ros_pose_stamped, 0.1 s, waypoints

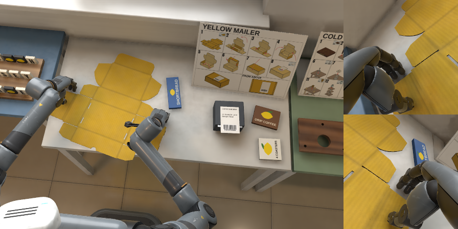R 545 -136 19, -9 4 -100, 96 -25 -10, 49, tips 17 14 124, 27 79 125, 6 80 124, -16 81 121. L 647 260 19, -9 3 -100, -96 26 10, 49, tips 17 -14 124, 26 -79 124, 6 -80 124, -16 -80 121. Base. Camera 88 -239 1298, 37 3 -93, 10 -99 1
right_pose: {position: {x: 0.5446, y: -0.1362, z: 0.0190}, orientation: {x: -0.790, y: -0.611, z: 0.025, w: 0.043}}
right_gripper: {position: 0.0493}
right_thumb: {thumb_x: 0.0171, thumb_y: 0.0141, thumb_z: 0.1236}
right_index: {index_x: 0.0265, index_y: 0.0795, index_z: 0.1246}
right_middle: {middle_x: 0.0056, middle_y: 0.0803, middle_z: 0.1243}
right_ring: {ring_x: -0.0156, ring_y: 0.0806, ring_z: 0.1211}
left_pose: {position: {x: 0.6472, y: 0.2599, z: 0.0189}, orientation: {x: 0.609, y: -0.792, z: -0.040, w: 0.026}}
left_gripper: {position: 0.0489}
left_thumb: {thumb_x: 0.0171, thumb_y: -0.0141, thumb_z: 0.1236}
left_index: {index_x: 0.0265, index_y: -0.0789, index_z: 0.1244}
left_middle: {middle_x: 0.0056, middle_y: -0.0802, middle_z: 0.1244}
left_ring: {ring_x: -0.0156, ring_y: -0.0803, ring_z: 0.1211}
base: {forward: 0.0000, left: 0.0000, turn_left: 0.000}

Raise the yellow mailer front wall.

right_pose: {position: {x: 0.5404, y: -0.1346, z: 0.0130}, orientation: {x: -0.790, y: -0.611, z: 0.026, w: 0.044}}
right_gripper: {position: 0.0495}
right_thumb: {thumb_x: 0.0171, thumb_y: 0.0138, thumb_z: 0.1236}
right_index: {index_x: 0.0265, index_y: 0.0790, index_z: 0.1247}
right_middle: {middle_x: 0.0056, middle_y: 0.0802, middle_z: 0.1241}
right_ring: {ring_x: -0.0160, ring_y: 0.0803, ring_z: 0.1211}
left_pose: {position: {x: 0.6391, y: 0.2610, z: 0.0149}, orientation: {x: 0.609, y: -0.791, z: -0.046, w: 0.029}}
left_gripper: {position: 0.0495}
left_thumb: {thumb_x: 0.0172, thumb_y: -0.0138, thumb_z: 0.1236}
left_index: {index_x: 0.0264, index_y: -0.0801, index_z: 0.1245}
left_middle: {middle_x: 0.0056, middle_y: -0.0802, middle_z: 0.1241}
left_ring: {ring_x: -0.0160, ring_y: -0.0800, ring_z: 0.1211}
base: {forward: 0.0000, left: 0.0000, turn_left: -0.001}
